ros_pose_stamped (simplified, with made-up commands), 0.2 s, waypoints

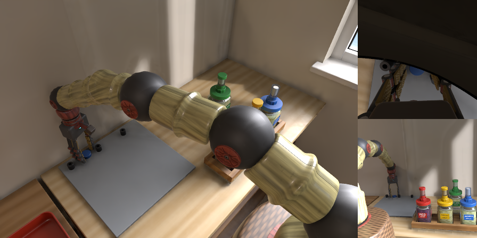R 835 137 35, 0 0 -100, 34 -94 0, 56. Base. Camera 101 336 854, 51 -51 -70, -71 -70 -1
pose: {position: {x: 0.8347, y: 0.1367, z: 0.0353}, orientation: {x: -0.985, y: -0.173, z: 0.000, w: 0.001}}
gripper: {position: 0.0564}
base: {forward: 0.0000, left: 0.0000, turn_left: 0.000}

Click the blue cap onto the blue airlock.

pose: {position: {x: 0.8347, y: 0.1367, z: 0.0357}, orientation: {x: -0.985, y: -0.173, z: 0.002, w: -0.002}}
gripper: {position: 0.0265}
base: {forward: 0.0006, left: 0.0000, turn_left: 0.000}
